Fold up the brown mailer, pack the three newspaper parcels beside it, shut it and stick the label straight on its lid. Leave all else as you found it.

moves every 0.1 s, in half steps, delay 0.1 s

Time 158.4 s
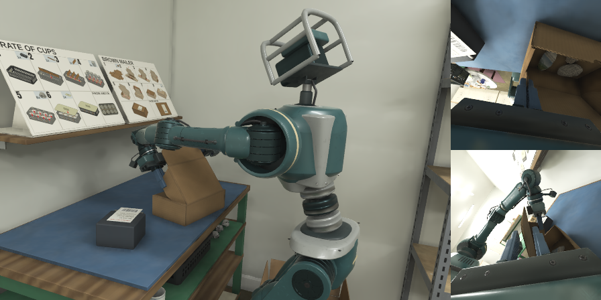C511 R476569586444500417437564543020e580562622 L453596540551579465554502584002e462540495

R500500500500500500492
hold
R500500500500500500495
hold
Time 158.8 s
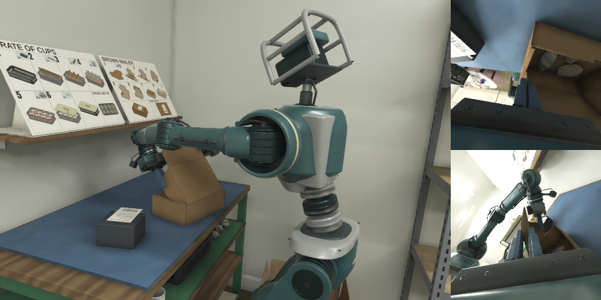C511 R476569586444500417437564543008e580562622 L453596540551579465554502584002e462540495

R500502500500500500497
hold
hold
hold
L500500500500500500514
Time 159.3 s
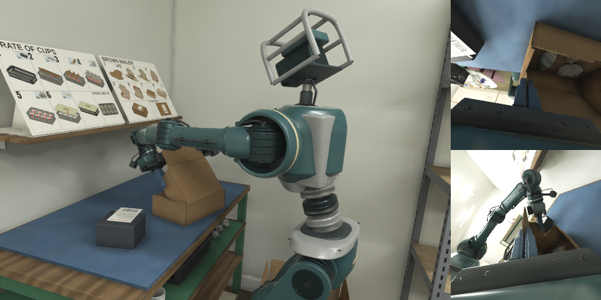C511 R476569586444500417437565543002e581562622 L453596540551578465554502584002e462540496

hold
hold
hold
L485500509505502508504
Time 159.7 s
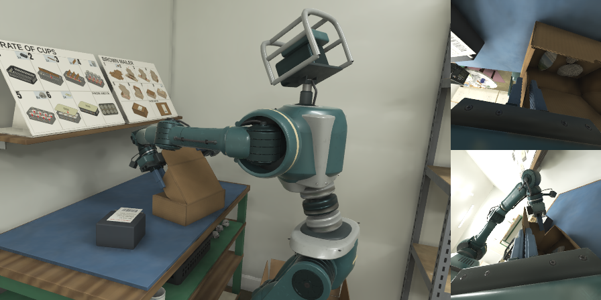C511 R476569586444500417437565543002e581562622 L453596540551578465554502584016e462540496

L460500526514502523500
R499502502500500500500 L444498521521500534505
R498506503498500499500 L442494494524500537500
R495508504498500496500 L448490462524500537504
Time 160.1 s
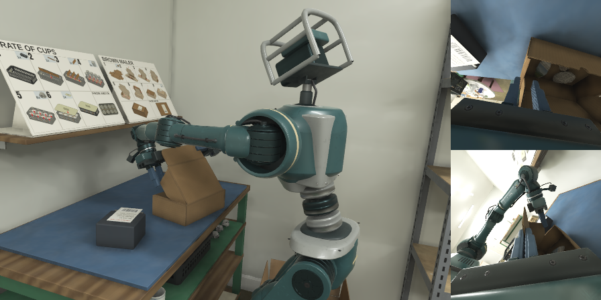C511 R476569586444500417437565543001e580562622 L444596543536589474554503584025e459534490

R492510505496500495500 L453484439524502537500
R490514508494500491500 L476486430522502533512
R486520510487500483500 L512496429517502525500e482462375
R484526511481500474500 L548506436514502516518
